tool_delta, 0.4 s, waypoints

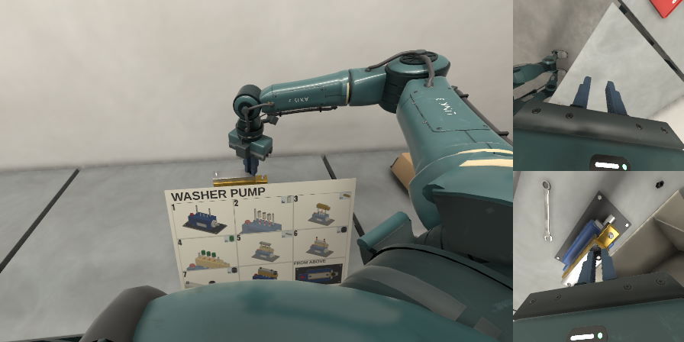R -16 410 419, 0 100 0, 85 0 -53, 12. L -541 319 115, 0 100 -1, -50 0 87, 28. Base. Head -30 45. Camera 588, 0 71 71, 100 0 0

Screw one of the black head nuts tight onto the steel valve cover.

R499500500499500610488 L501500500500501500500 B500500500 E501500
